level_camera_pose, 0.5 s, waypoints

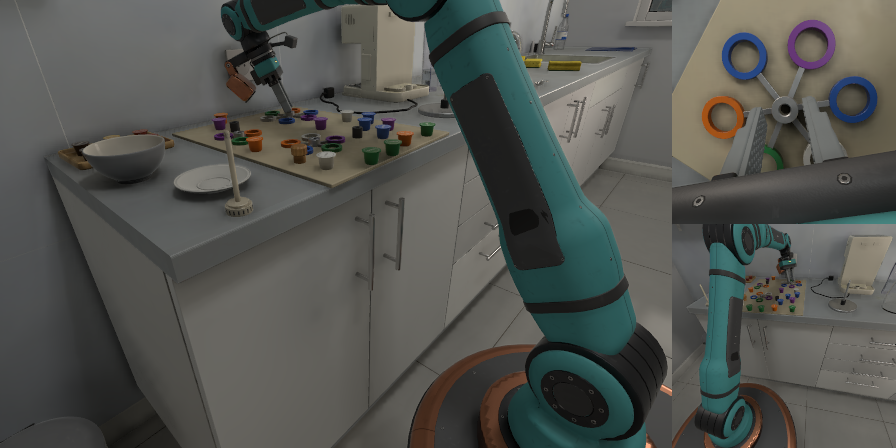R -136 198 1037, 38 92 1, 4 0 -100, 33. Camera 1085, -1 47 88, 100 3 0
R466549509538592501504500400033

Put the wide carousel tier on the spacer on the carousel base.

R466552509538592501504500400033
